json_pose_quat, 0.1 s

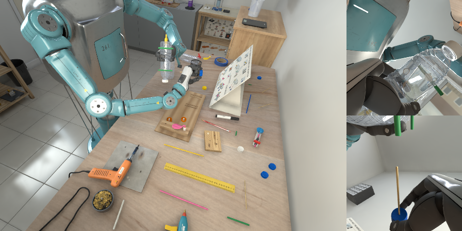R 564 70 1024, 55 82 -19, -13 31 94, 16, tips 15 24 125, 15 64 126, 6 45 63. L 401 52 1064, 50 -82 29, 86 50 -7, 23, tips 20 -27 124, 21 -66 125, 4 -63 124. Base. Camera 666 -668 1471, -19 67 -72, 94 34 7
{"right": {"position": [0.564, 0.070, 1.024], "rotation": [0.270, 0.116, 0.762, 0.577], "gripper": 0.016, "thumb": [0.015, 0.024, 0.125], "index": [0.015, 0.064, 0.126], "middle": [0.006, 0.045, 0.063]}, "left": {"position": [0.401, 0.052, 1.064], "rotation": [0.685, 0.275, 0.531, -0.416], "gripper": 0.023, "thumb": [0.020, -0.027, 0.124], "index": [0.021, -0.066, 0.125], "middle": [0.004, -0.063, 0.124]}, "base": [0.000, 0.000, 0.000]}

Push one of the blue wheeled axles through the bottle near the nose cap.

{"right": {"position": [0.551, 0.065, 1.027], "rotation": [0.278, 0.110, 0.757, 0.581], "gripper": 0.001, "thumb": [0.016, 0.030, 0.124], "index": [0.016, 0.058, 0.125], "middle": [0.006, 0.044, 0.066]}, "left": {"position": [0.401, 0.051, 1.064], "gripper": 0.007, "thumb": [0.022, -0.037, 0.122], "index": [0.021, -0.056, 0.122]}}
